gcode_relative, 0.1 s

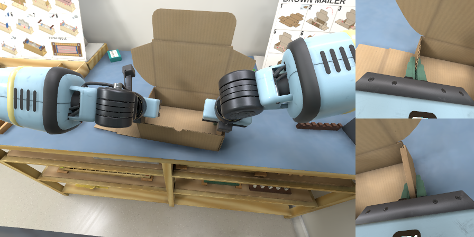R 518 -97 902, 45 -5 -89, -12 -99 -1, 9. L 560 126 918, 74 -10 -66, -13 -99 0, 3. Base. Camera 202 6 1268, 66 5 -75, 8 -100 0

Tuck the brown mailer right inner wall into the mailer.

T1 G91 G1 X0.0 Y0.0 Z0.0 A0.0 B0.0 C0.0 S8.4
T2 G91 G1 X0.0 Y0.0 Z0.0 A0.0 B0.0 C0.0 S5.0
